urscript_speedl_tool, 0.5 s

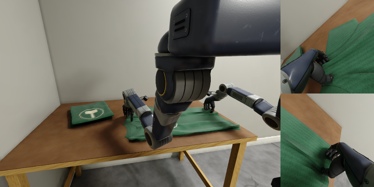R 519 439 943, 0 100 2, -16 -2 99, 47, tips 15 15 124, 21 77 125, 4 78 125, -13 78 122, -28 79 110. L -70 439 843, -1 100 2, 16 2 -99, 47, tips 15 -16 124, 21 -78 125, 4 -77 125, -13 -77 122, -28 -79 109. Base. Camera 1275, -1 30 95, 100 2 0

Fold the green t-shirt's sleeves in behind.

speedl(in_tool([0.000, -0.001, -0.001, 0.00, 0.00, 0.00]), a=5) # right
rq_move(166) # right
set_thumb([0.000, 0.025, -0.001]) # right
set_index([0.000, -0.016, -0.001]) # right
set_middle([0.000, -0.012, 0.000]) # right
set_ring([0.000, -0.015, 0.000]) # right
set_little([0.000, -0.016, 0.000]) # right
speedl(in_tool([0.000, 0.000, 0.000, 0.00, 0.00, 0.00]), a=5) # left
rq_move(168) # left
set_thumb([0.001, -0.026, -0.001]) # left
set_index([0.000, 0.018, 0.000]) # left
set_middle([0.000, 0.012, -0.001]) # left
set_ring([0.000, 0.015, 0.000]) # left
set_little([0.001, 0.015, 0.000]) # left
set_base([0.000, 0.000, 0.000])
